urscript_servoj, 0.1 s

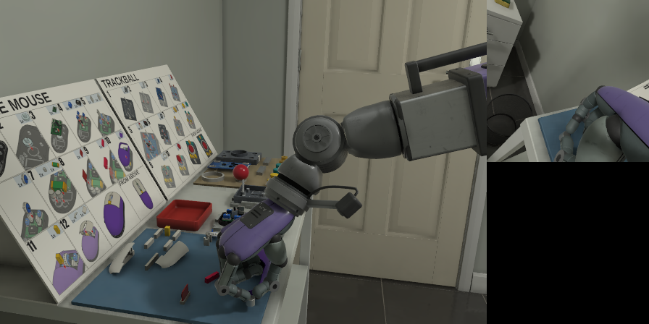R joints -19 73 58 30 -46 -52, 589 269 20, 0 0 -100, 57 82 0, 0, tips 18 37 104, 19 57 104, 7 33 78, -8 29 71, -16 31 61. Torso joints 698. Base. Camera 338 726 371, 48 -83 -29, -87 -50 1
servoj([-0.3326, 1.2743, 0.058, 0.5171, -0.7944, -0.9041])
rq_move(255)
set_thumb([0.018, 0.037, 0.104])
set_index([0.019, 0.057, 0.104])
set_middle([0.007, 0.033, 0.078])
set_ring([-0.008, 0.029, 0.071])
set_little([-0.016, 0.031, 0.061])
set_torso([0.698])
set_base([0.000, 0.000, 0.0000])

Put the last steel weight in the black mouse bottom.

servoj([-0.3246, 1.3230, 0.049, 0.4885, -0.8278, -0.8412])
set_thumb([0.019, 0.042, 0.102])
set_index([0.020, 0.052, 0.101])
set_middle([0.007, 0.032, 0.074])
set_ring([-0.008, 0.028, 0.067])
set_little([-0.016, 0.031, 0.059])
